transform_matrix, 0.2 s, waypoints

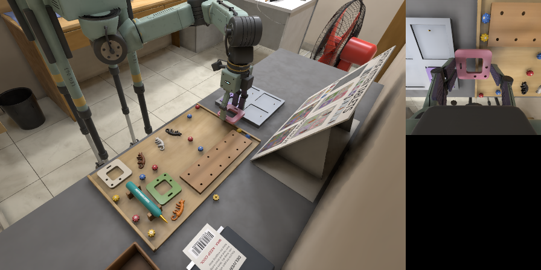R 671 161 61, 0 -1 -100, 8 -100 1, 71. Base. Camera 996 -302 520, -48 50 -72, 70 72 3
matrix: 0.997 0.080 -0.005 0.671 0.080 -0.997 -0.005 0.161 -0.005 0.005 -1.000 0.061; gripper: 0.071
base: 0.000 0.000 0.000

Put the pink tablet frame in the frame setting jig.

matrix: 0.868 -0.497 -0.004 0.684 -0.497 -0.868 0.003 0.199 -0.005 0.000 -1.000 0.059; gripper: 0.064
base: -0.001 0.000 0.000
